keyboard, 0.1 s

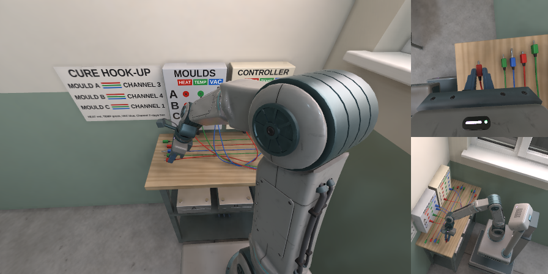R -138 467 410, -45 89 -3, -5 1 100, 14. Base. Camera 539, 0 65 76, 100 0 0

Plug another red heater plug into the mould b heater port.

> d10 r22 w1 e6 l3 x14
